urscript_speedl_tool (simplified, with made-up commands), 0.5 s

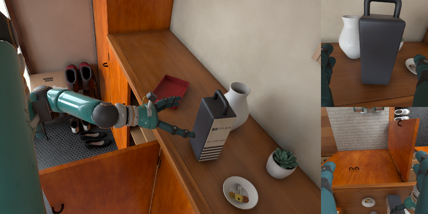R -178 364 227, 0 100 0, -39 0 92, 126, tips 0 -75 146, 12 74 147, -12 74 147. L 123 505 516, 96 15 23, 23 -1 -97, 126, tips 0 75 145, 12 -74 147, -12 -74 147. Camera 1601, 7 67 74, 99 -11 0

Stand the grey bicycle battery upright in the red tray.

right: speedl(in_tool([0.000, 0.000, 0.000, 0.00, 0.00, 0.00]), a=5)
right: rq_move(0)
right: set_thumb([0.000, 0.000, 0.000])
right: set_index([0.000, 0.000, 0.000])
right: set_middle([0.000, 0.000, 0.000])
left: speedl(in_tool([0.002, 0.004, 0.009, 0.00, 0.03, 0.01]), a=5)
left: rq_move(0)
left: set_thumb([0.000, 0.000, 0.000])
left: set_index([0.000, 0.000, 0.000])
left: set_middle([0.000, 0.000, 0.000])
